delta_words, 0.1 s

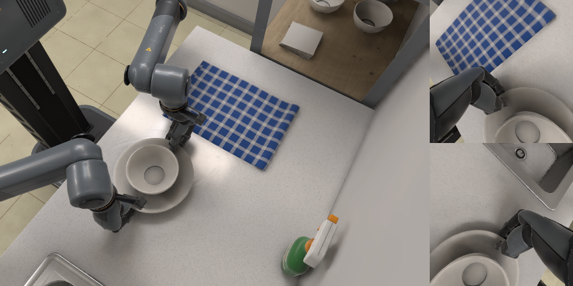R -168 813 231, 30 77 56, -36 63 -68, 0, tips 17 39 123, 24 54 125, 6 55 123, -13 53 121. L -74 812 386, -33 78 -54, -42 -63 -65, 0, tips 16 -38 123, 24 -54 124, 6 -54 124, -13 -52 121. Camera 848, 3 90 44, 100 -4 0

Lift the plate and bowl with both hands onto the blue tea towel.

R left 2 up 13 near 1 tipaway 0 open 1t504528487i498479490m500495498r500496498 L up 13 away 1 ccw 1 tipright 1t505468485i499516493m500508496r500506498
